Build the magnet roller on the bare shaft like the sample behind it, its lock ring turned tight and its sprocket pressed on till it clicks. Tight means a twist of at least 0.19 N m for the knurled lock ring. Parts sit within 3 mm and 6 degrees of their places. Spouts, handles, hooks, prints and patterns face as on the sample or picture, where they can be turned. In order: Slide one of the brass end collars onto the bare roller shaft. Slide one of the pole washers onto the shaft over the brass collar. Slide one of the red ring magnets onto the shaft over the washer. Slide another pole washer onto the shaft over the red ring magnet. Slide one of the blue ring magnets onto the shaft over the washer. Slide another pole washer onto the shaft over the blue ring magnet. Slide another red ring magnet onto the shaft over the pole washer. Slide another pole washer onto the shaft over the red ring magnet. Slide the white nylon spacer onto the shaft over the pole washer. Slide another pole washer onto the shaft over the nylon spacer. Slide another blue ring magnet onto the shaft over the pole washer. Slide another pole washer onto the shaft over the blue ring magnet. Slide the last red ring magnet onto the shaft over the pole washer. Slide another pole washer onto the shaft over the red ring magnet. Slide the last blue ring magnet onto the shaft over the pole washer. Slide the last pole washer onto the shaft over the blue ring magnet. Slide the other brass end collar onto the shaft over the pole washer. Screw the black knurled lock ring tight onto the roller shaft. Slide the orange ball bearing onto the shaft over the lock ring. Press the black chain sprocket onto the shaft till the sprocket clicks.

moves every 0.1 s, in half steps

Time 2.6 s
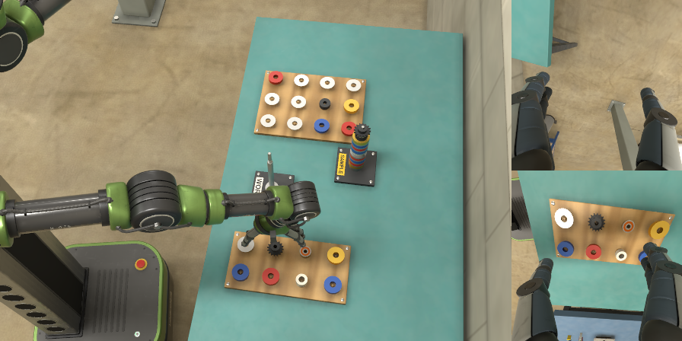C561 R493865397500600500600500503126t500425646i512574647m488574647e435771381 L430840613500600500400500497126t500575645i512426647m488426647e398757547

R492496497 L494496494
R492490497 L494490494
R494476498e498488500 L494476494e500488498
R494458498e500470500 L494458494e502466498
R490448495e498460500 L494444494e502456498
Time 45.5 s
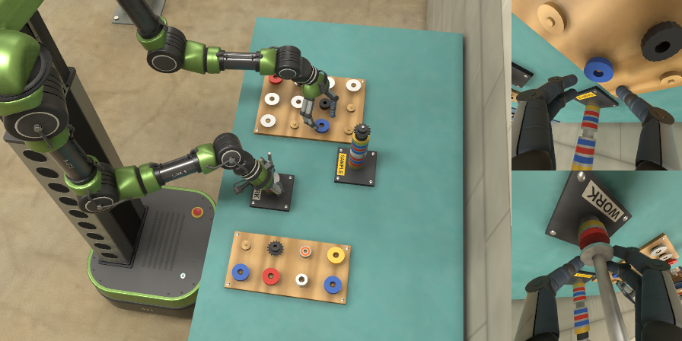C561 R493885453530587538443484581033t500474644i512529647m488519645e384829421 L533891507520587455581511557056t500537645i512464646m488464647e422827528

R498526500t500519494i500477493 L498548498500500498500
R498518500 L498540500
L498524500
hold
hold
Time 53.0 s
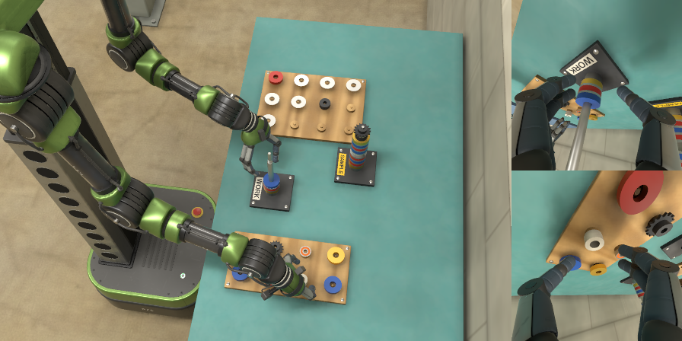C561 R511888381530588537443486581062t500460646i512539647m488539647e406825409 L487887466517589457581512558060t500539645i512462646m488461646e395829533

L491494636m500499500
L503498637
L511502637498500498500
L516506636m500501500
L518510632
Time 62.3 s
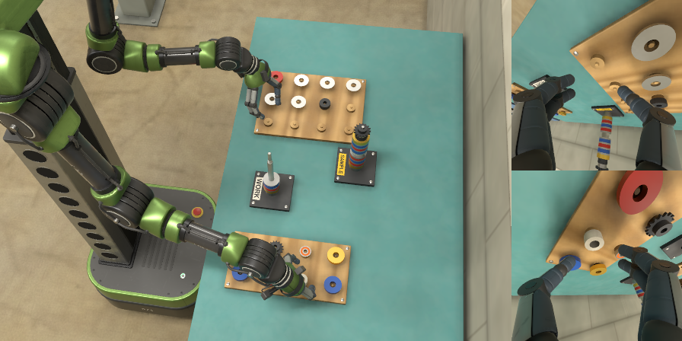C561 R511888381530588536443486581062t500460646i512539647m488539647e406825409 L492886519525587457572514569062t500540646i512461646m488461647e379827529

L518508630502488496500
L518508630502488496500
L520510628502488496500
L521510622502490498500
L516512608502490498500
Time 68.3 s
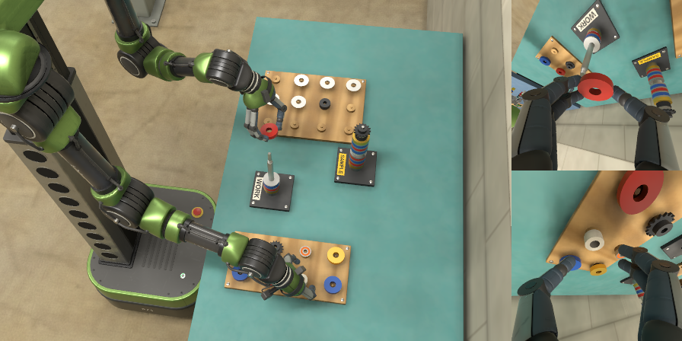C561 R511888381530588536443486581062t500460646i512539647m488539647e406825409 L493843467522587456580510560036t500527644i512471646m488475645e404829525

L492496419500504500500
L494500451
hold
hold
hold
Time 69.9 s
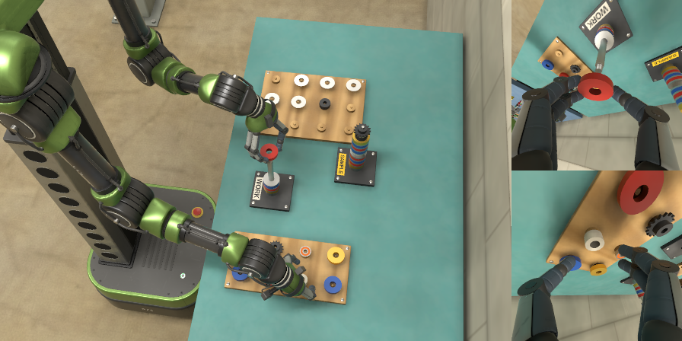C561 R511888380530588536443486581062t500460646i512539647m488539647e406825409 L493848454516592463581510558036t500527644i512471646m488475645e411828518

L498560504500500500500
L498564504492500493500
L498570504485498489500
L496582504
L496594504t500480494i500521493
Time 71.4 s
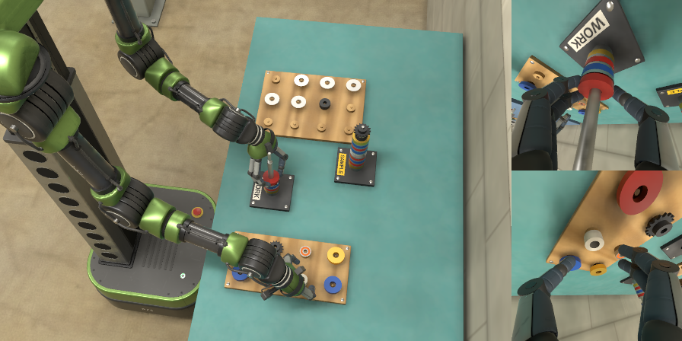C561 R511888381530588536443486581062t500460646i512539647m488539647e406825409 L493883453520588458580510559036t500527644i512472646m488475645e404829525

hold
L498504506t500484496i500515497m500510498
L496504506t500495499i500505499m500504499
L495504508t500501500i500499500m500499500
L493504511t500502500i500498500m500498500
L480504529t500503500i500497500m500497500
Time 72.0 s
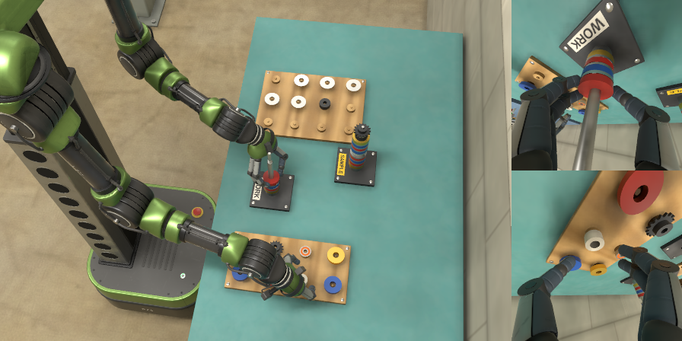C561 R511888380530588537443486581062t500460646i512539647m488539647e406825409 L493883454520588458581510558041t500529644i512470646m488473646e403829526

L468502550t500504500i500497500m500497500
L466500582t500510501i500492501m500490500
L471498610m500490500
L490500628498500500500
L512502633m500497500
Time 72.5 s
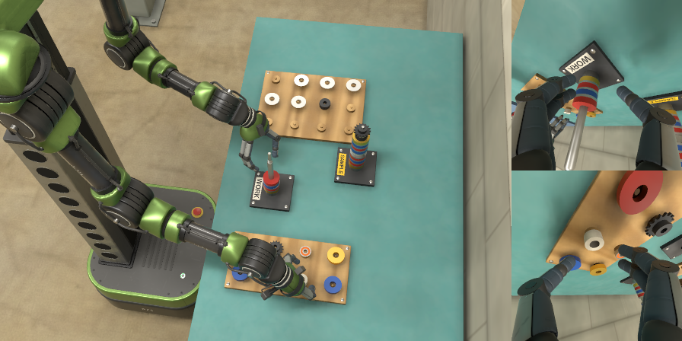C561 R511888381530588536443486581062t500460646i512539647m488539647e406825409 L487884472520588457581510558060t500539645i512462647m488461646e391829535

L532504633
L546504630500500500500
L554506627500500500500
L558506625500500500500
L563508623500500500500
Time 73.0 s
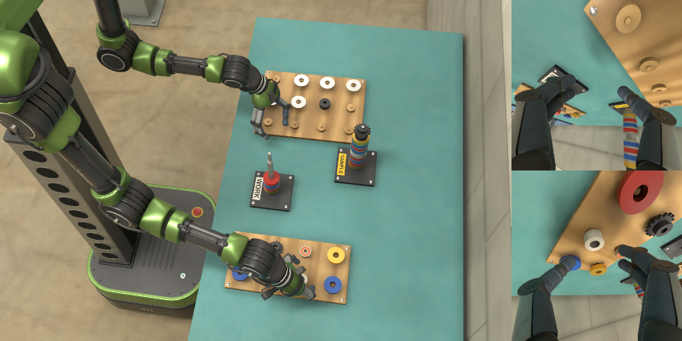C561 R511888381530588536443486581062t500460646i512539647m488539647e406825409 L497885500519588456581512558062t500540645i512462647m488460646e387829531

L567510622
L569512618500500500500
L569514614
L562516599500500500500
L550516580
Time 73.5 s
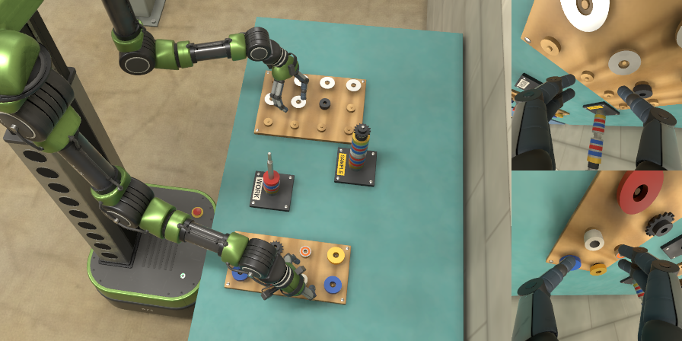C561 R511888381530588536443486581062t500460646i512539647m488539647e406825409 L511888523518587455581512558062t500540645i512462647m488460646e402829529

L528510548
L512504523
hold
L498498500
hold
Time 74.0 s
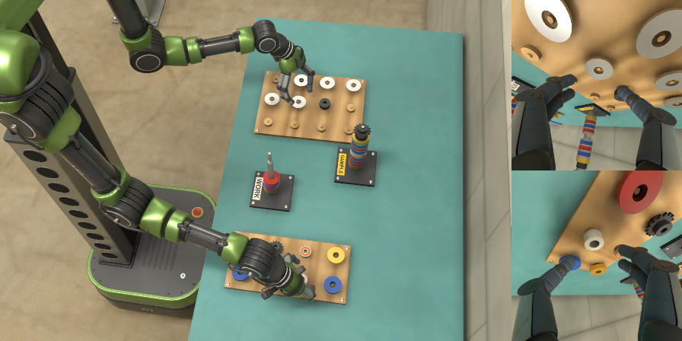C561 R511888381530588536443486581062t500460646i512539647m488539647e406825409 L516890531518588455581512558062t500540645i512462647m488460646e407829530

hold
hold
hold
L498498498
hold
hold
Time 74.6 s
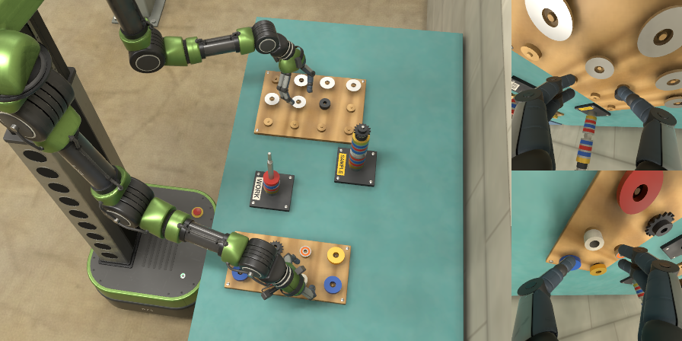C561 R511888381530588536443486581062t500460646i512539647m488539647e406825409 L516890531518588455581512558062t500540645i512462647m488460646e407829530

L498500500
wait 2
L498522500t500498500i500502500m500502500
L498542500t500490499i500508499m500508499
L498550500t500497500i500502500m500502500
L498542502t500488498i500509499m500509499
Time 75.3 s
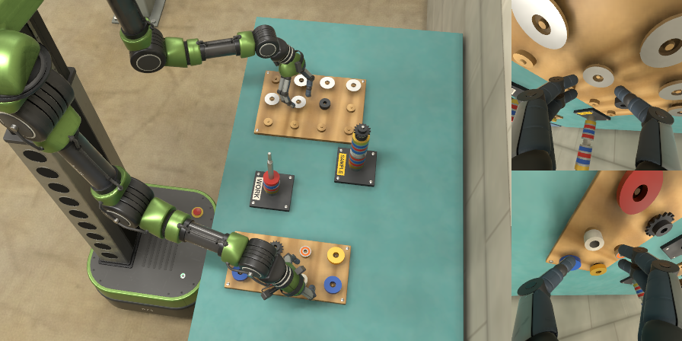C561 R511888381530588536443486581062t500460646i512539647m488539647e406825409 L516894530518588455581512558053t500535645i512465646m488464646e407829531

L498524502t500503501i500498501m500499501
Li500498500
Lt500507501
L498500500
Lt500504500
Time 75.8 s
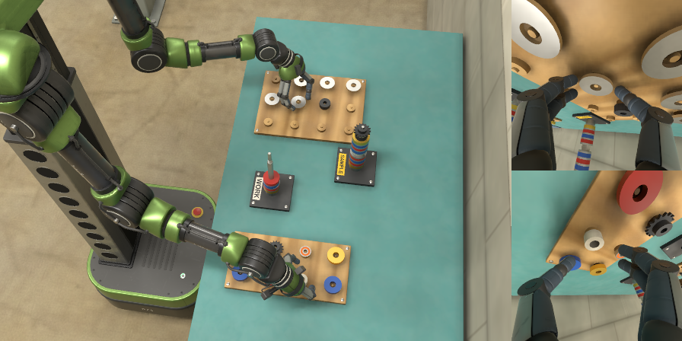C561 R511888381530588536443486581062t500460646i512539647m488539647e406825409 L516898531519588456581512558054t500536645i512464647m488464647e408829531

Lt500497500i500504500m500505500
Lt500488500i500512500m500512499
hold
Lt500497499i500502499m500502499
Lt500491497i500508497m500505498
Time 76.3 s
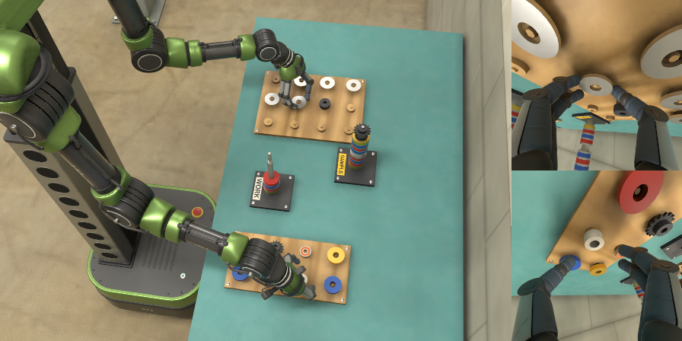C561 R511888381530588536443486581062t500460646i512539647m488539647e406825409 L516899531519588456581512558041t500529646i512469647m488474646e408829531

Lt500483494i500516496m500511497
L498498500t500478493i500520495m500515496
L498486500
L498470498t500480494i500524494m500514496
L496450494t500481494i500526493
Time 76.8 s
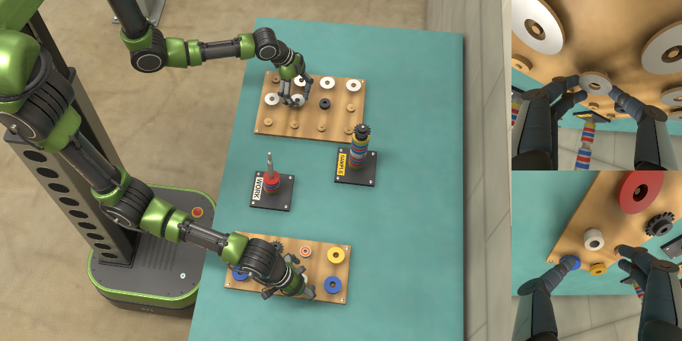C561 R511888381530588536443486581062t500460646i512539647m488539647e406825409 L516896530519588455581512558033t500524644i512469647m488480645e407829531

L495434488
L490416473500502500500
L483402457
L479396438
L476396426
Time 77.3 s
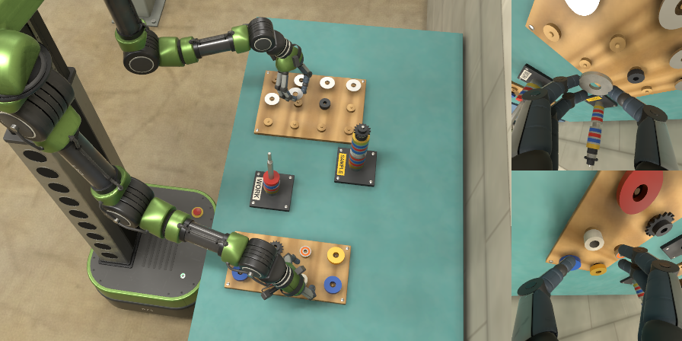C561 R511888381530588536443486581062t500460646i512539647m488539647e406825409 L513877522518588456581512557032t500524644i512470647m488480645e403829529

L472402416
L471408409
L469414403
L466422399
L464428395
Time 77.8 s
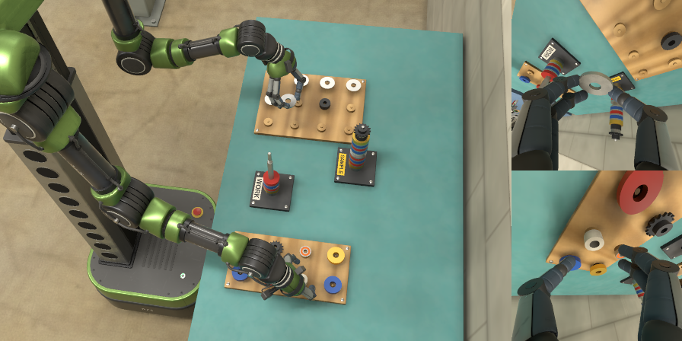C561 R511888381530588536443486581062t500460646i512539647m488539647e406825409 L508859504518588456581512557032t500524644i512470647m488480645e400829529

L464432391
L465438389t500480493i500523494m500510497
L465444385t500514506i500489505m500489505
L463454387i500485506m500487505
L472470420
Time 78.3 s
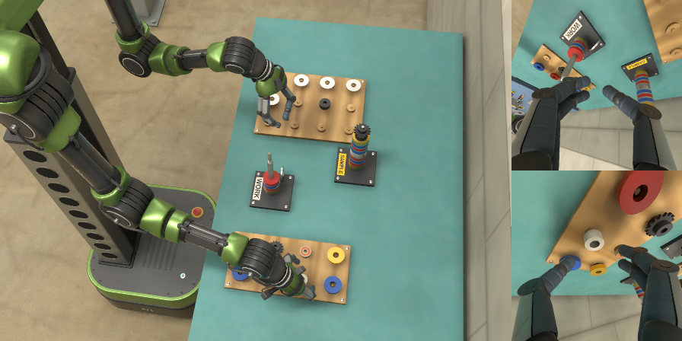C561 R511888381530588536443486581062t500460646i512539647m488539647e406825409 L500846477518588456581512557023t500520644i512480646m488481646e404829527

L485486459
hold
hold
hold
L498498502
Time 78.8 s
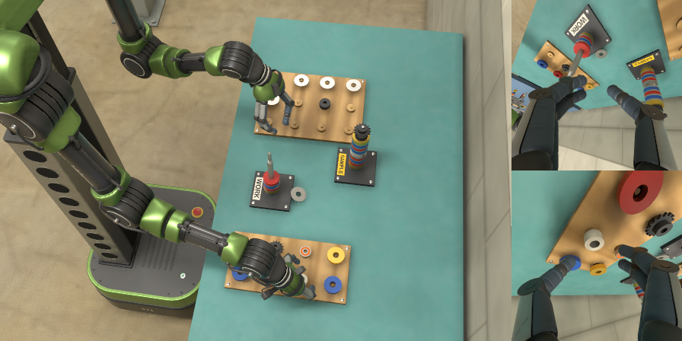C561 R511888381530588536443486581062t500460646i512539647m488539647e406825409 L499845474518588455581512557029t500524646i512478647m488478646e405829526

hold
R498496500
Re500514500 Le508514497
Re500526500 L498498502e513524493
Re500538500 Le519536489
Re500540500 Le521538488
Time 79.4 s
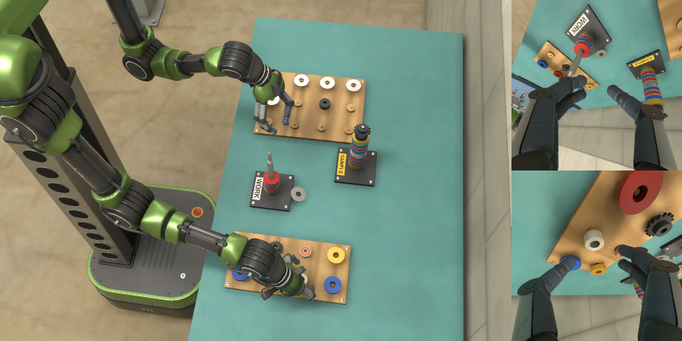C561 R511888380530588536443486581062t500460646i512539647m488539647e406829409 L499845474518588455581512557029t500524646i512478647m488478646e406833525

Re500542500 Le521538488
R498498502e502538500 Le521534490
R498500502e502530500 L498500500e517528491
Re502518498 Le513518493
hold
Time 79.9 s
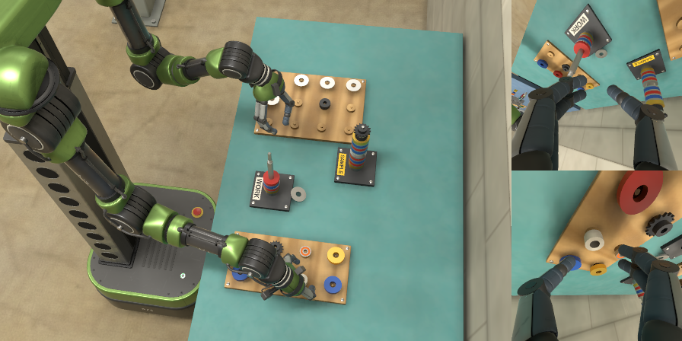C561 R511888381530588536443486581062t500460646i512539647m488539647e405836409 L499845473518588455581512557029t500524646i512478647m488478646e410840523

hold
hold
L518516499502488504500t500504500i500496500m500495500
L536534497506476506500t500512500i500487500m500487500
L549550490507464509500t500513500i500487500m500487500
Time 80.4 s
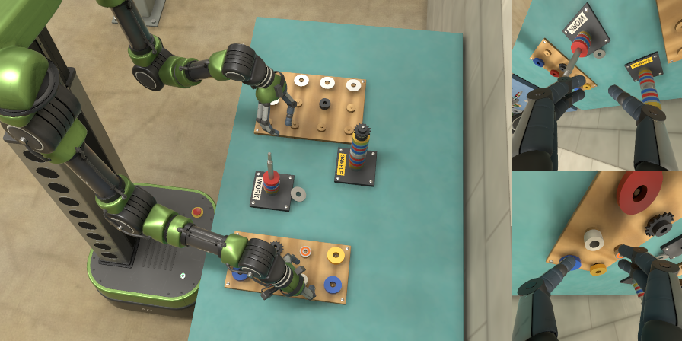C561 R511888381530588536443486581062t500460646i512539647m488539647e405837409 L501847473519588457577513562037t500528646i512474647m488473647e412839522

L548558480509458509500t500509500
L542562473509456509500
L539560467511454509500
L539556461511456511500
L544554455511456513500
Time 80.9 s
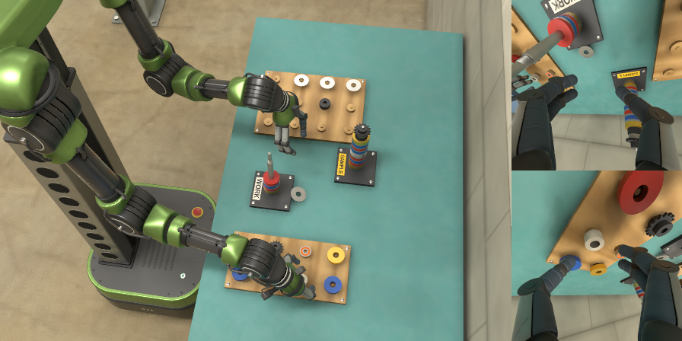C561 R511888381530588536443486581062t500460646i512539647m488539647e405837409 L512860467524593471552513584055t500537646i512464647m488464646e422837514

L548552452511456515500
L550552452511456515500
L548550452513458515500
L542552453511458517500
L529558456511458515500
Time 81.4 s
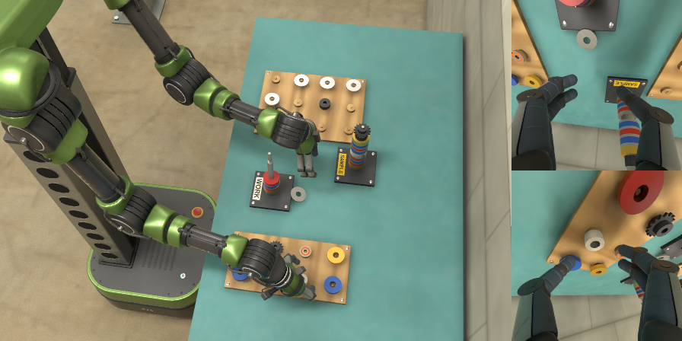C561 R511888380530588536443486581062t500460646i512539647m488539647e405837409 L523873457519597487521509597055t500537646i512464647m488464646e439826499

L513566463511456513500
L488576471511456509500
L468582477512456505500
L451580486510462501500
L448570494506470498500
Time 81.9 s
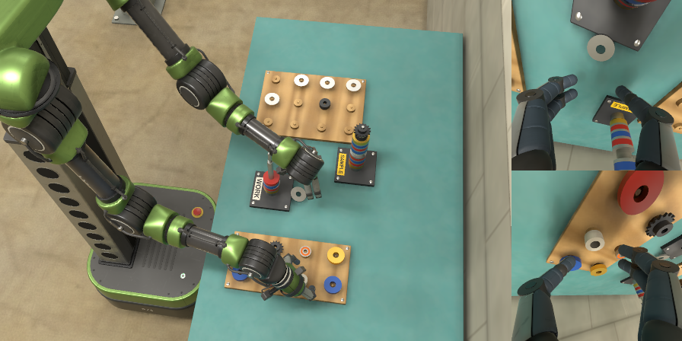C561 R511888380530588536443486581062t500460646i512539647m488539647e405837409 L521889450515599501488501599055t500537646i512464647m488464646e449814487

L454556498504480496500
L466540501502486496500
L478524502
hold
hold
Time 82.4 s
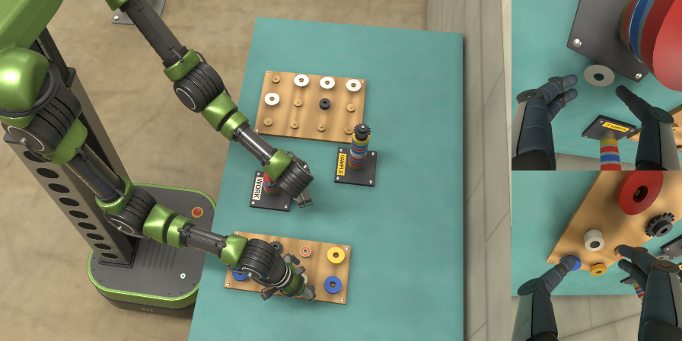C561 R511888380530588536443486581062t500460646i512539647m488539647e405837409 L514898450517598505478499597055t500537646i512464647m488464646e448814485

hold
hold
hold
hold
L498496506
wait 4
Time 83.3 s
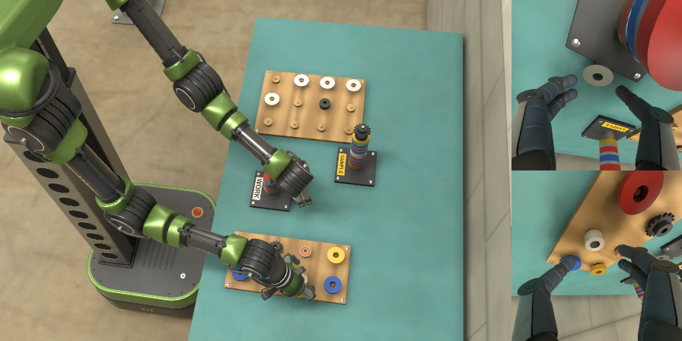C561 R511888380530588536443486581062t500460646i512539647m488539647e405837409 L514898450517598505478499597055t500537646i512464647m488464646e447814485

L496510504500500502500
L496522506498500504500
L494526506
L494520506
L494512504500500502500
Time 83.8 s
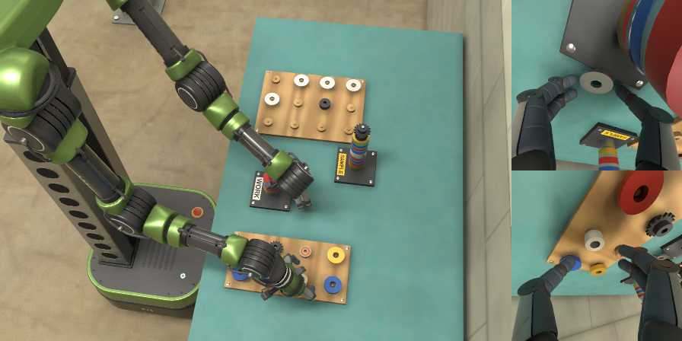C561 R511888380530588536443486581062t500460646i512539647m488539647e405837409 L513902450515599504478499597055t500537646i512464647m488464646e449813484

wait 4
L494504506
L494506506i500498501
hold
hold
R500498502
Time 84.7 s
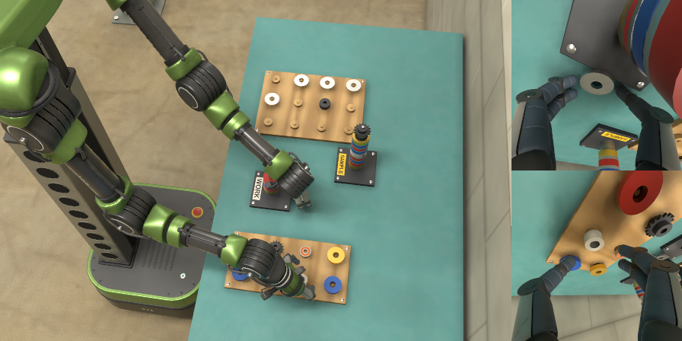C561 R511888380530588536443486581062t500460646i512539647m488539647e405837409 L513902450515599503478500597055t500537646i512465646m488464646e450812484

hold
Li500497502
Lt500496500i500503501m500504500
L492502505t500488500i500511501m500512500
L492500505t500488500i500512501
L491500507t500497499i500503500m500502500
Lt500491497i500510498m500506498
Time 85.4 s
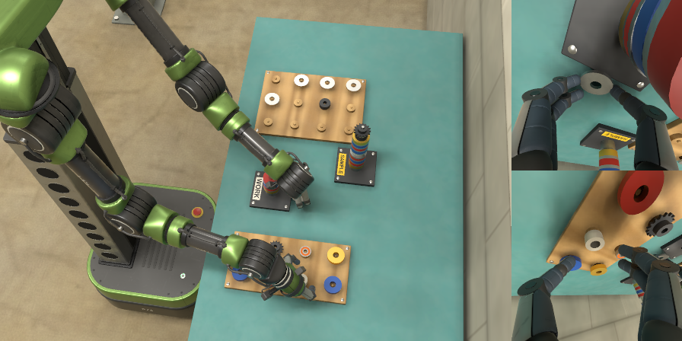C561 R511888380530588537443486581062t500460646i512539647m488539647e405837409 L513902450515599503478500597039t500528646i512469647m488474647e449813484

Lt500483493i500517495m500511496
Lt500478492i500521494m500516495
L498494504t500481493i500522494
L500488502t500482494i500525493m500508498
L502478502i500527493
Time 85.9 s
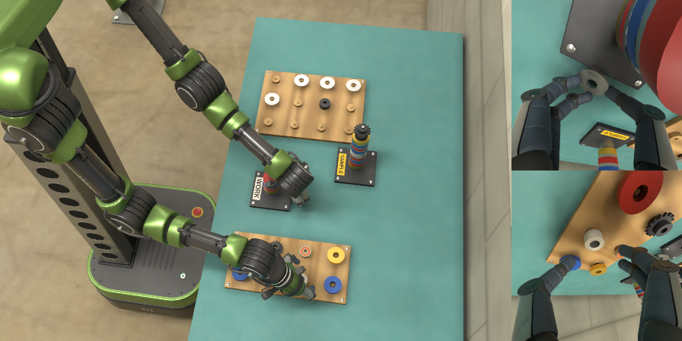C561 R511888381530588536443486581062t500460646i512539647m488539647e405837409 L513901451514599504478499597023t500518642i512469647m488488642e449813485

L504472502t500489498m500502501
L504474502t500495500i500524494m500498502
Lt500499501i500519495m500495502
Li500503500m500494503
Lt500511504i500489504m500489504
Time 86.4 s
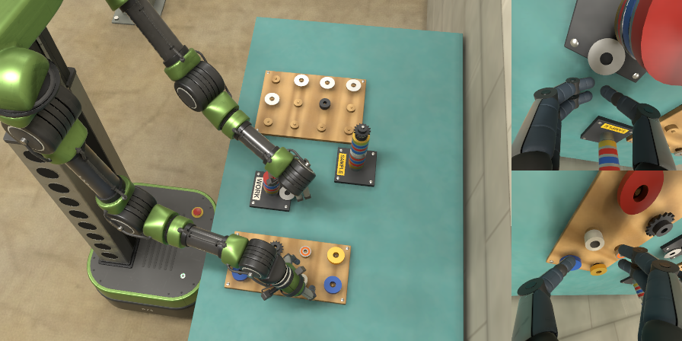C561 R511888380530588536443486581062t500460646i512539647m488539647e405837409 L514898450514599504478499597010t500515642i512488643m488486644e448814485

Li500489504m500491503
hold
hold
L485492493489508507500t500502500i500498500m500498500
L471484486481516515500t500506500i500494500m500494500
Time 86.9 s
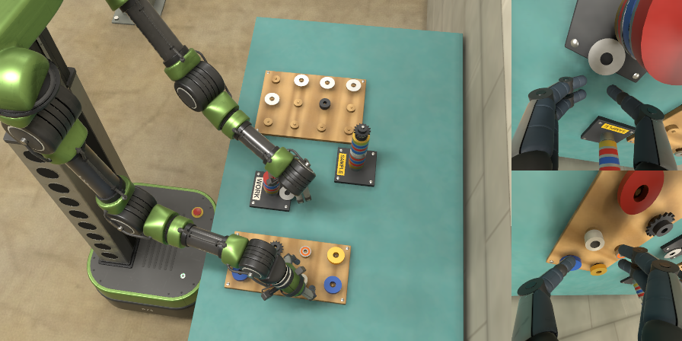C561 R511888380530588537443486581062t500460646i512539647m488539647e405837409 L513897450513599503479500598029t500524646i512477647m488477647e448815486

L460482479475522518500
L458484477475522518500
L462498477481514513500
L471510482489508507500
L481520488
